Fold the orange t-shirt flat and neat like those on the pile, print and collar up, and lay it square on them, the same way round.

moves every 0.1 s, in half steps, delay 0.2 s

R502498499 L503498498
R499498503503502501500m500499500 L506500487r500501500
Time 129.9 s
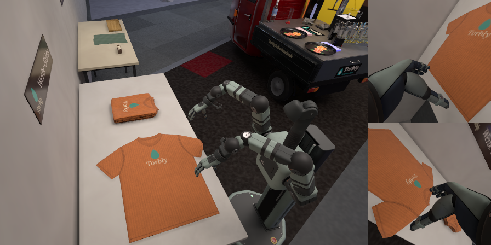C543 R531720507499600501402500478081t513490603i518589604m503590605r489590602e603664473 L535719409499600500598501522081t513510603i518411604m503411605r489410602e620665382

R497498506506508503500 L509502469
R493496511509512507500t500503501i500499501r500499500 L513506451t500497501i500501501m500501500r500501500
R489496513511514507500t500507502i500496501m500498500 L516506437t500493502i500504501m500502500
R492498510509512507500t500502500i500499500m500499500r500499500 L514504450t500498500i500501500m500501500
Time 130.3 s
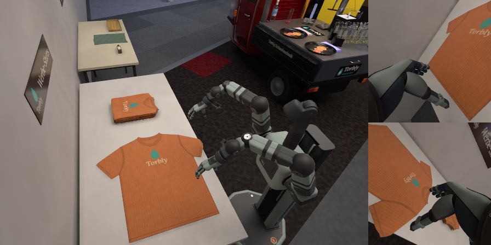C543 R530720508498600503402499482081t513490603i518589604m503589605r489590602e603665472 L536720405499600500598501522081t513510603i518411604m503411605r489411602e621665380

Rt500499500e511496498 L509502476t500501500
Re522488513
R498498508504504502500i500503499m500499500r500499500 L506500487i500497499m500501500r500501500
R490498515510512506500e506502490 L513502455
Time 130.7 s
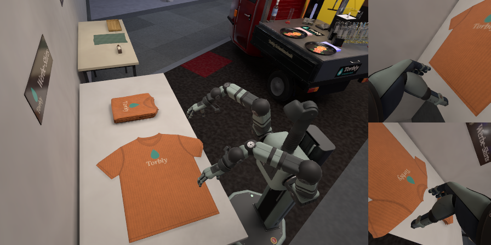C543 R528719510495600508401496488081t512492604i518584606m503588605r489589602e605664470 L538721397499600500598501522081t513508604i518416606m503412605r489411602e624665372

R490496511510514506500e508500490 L516506444r500501500
R497496502e514494504 L511504463
Re517490513
R498500508504504502500t500502500i500502499m500499500r500499500e512492509 L506500490t500498500i500498499m500502500r500501500
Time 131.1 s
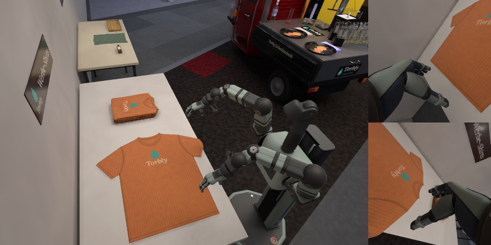C543 R526719512493599514400494495081t513491604i517584606m503587605r490588602e607664469 L540722389499600500598501522081t513509604i517416606m503413605r490412602e627665367

R490498518510512506500e504502491 L514504457
R488496514511514507500r500499500e502504487 L516506440m500501500r500501500
R495496503508508505500e507498500 L510504457
Re514490515
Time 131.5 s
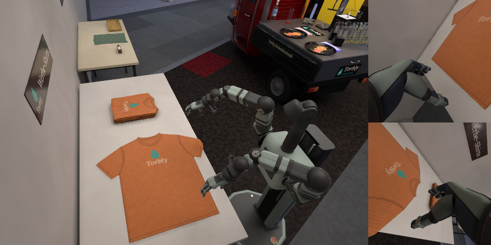C543 R524719515491598518400491500079t513493604i517583606m503586605r490587602e609663470 L541723383499600500598501522079t513507604i517417606m503414605r490413602e629666363

R501500509504504502500t500501501i500502499m500498500r500498500e510492513 L506500490t500499501i500498499m500501500r500502500
R491500517509512507500e499502494 L513504460
R487498517511516507500m500499500r500499500e494506490 L517506439r500501500
R491498505508510505500e499500503 L512506453
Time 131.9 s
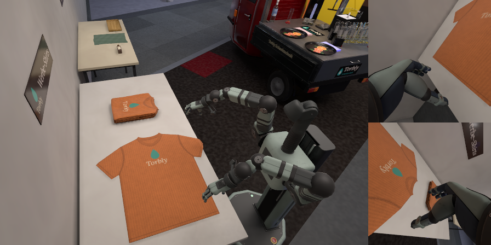C543 R523719516490597522401489504078t513493604i517582606m503585605r490586602e612662471 L542723378499600500598501522078t513507604i517418606m503414605r490414602e630666359

Re508492518
R500498507503502501500t500501500m500499500r500499500e507492517 L505498492t500499500m500502500r500501500
R492498518508510505500i500505498e497502499 L514500464i500495498m500501500
R484498521512518509500t500507501i500502499m500497500r500498500e486510485 L520506432t500493501i500498499m500502500r500502500
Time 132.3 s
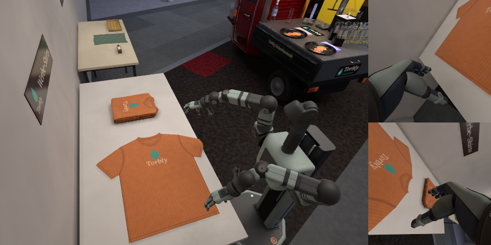C543 R522719517489596527402486510076t513494605i517581607m503585605r490585602e613662471 L544724370499600500598501522077t513506605i517419607m503415605r490415602e634668354

R481498516515520510500t500501500i500504499m500498500e479514475 L520510416t500499500i500496499
R483496515515520510500t500501500i500501499m500498500r500498500 L519510419t500499500i500499499m500502500r500502500
R485498518515518510500t500499499 L518508429t500501499e514532452
R487500522512516509500m500499500r500498500e477512485 L519506438m500502500r500502500e507540449
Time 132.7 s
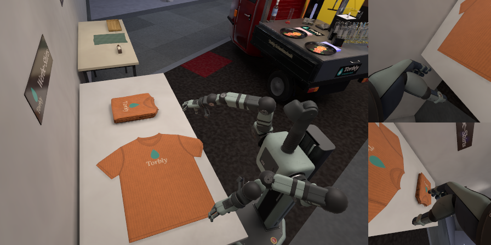C543 R518718522487592537404479520072t513498605i517582606m503582605r490583602e611663470 L547726356499600500598501522072t513502605i517418606m503417605r490417602e638671347

R488500519511514507500t500501500i500501500m500498500e482506497 L515504447t500498500e504536456
R492498514508510505500t499500500i500501500m500499500r500499500e486506499 L513502460t499500500i500499500e503528470
R496498509504506502500t500499500i500499500r500501500e489504497 L507502480500500500500i500501500
Rt500500499i500498500r499500500e495504499 L504500495t500501500
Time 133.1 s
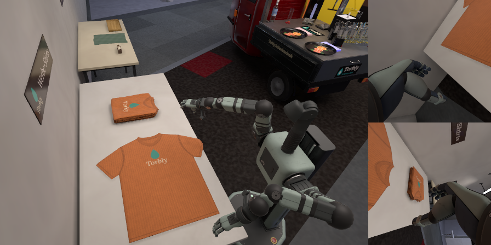C543 R515718526487587547409471529071t513498605i517583606m503581605r490581602e606666466 L551728342499600500598501522071t513502605i517417606m503419605r490419602e642680336

Rt500500499r499500500
Rt500501500r500499500
hold
hold
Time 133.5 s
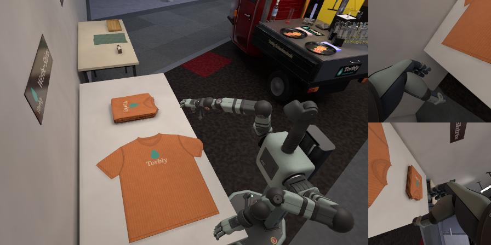C543 R514718526487587547409471530070t513498604i517581606m503581605r489581602e606666466 L551728341500600500598500522071t512503605i517419606m503419605r490419602e642680335

R504500502 L502498503
R505500504 L503496505
hold
hold
hold
